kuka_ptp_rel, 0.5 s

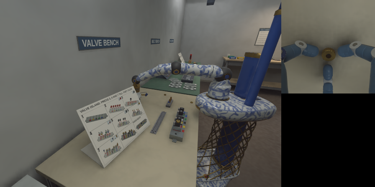R joints 8 78 -26 44 28 63 -88, 666 -193 7, 0 0 -100, 51 86 0, 36, tips 0 -26 133, 22 13 133, -23 13 133. Torso joints 595. Base. Camera 758 841 565, -12 -92 -38, -99 12 1

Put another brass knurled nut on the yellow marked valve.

PTP_REL {A1 0.10, A2 0.44, A3 0.10, A4 -0.33, A5 0.00, A6 -0.17, A7 0.05}
GRIP(26.1)
SET_thumb({thumb_x 0.0, thumb_y 6.3, thumb_z 0.0})
SET_index({index_x -5.1, index_y -3.1, index_z 0.1})
SET_middle({middle_x 5.1, middle_y -2.0, middle_z 0.1})
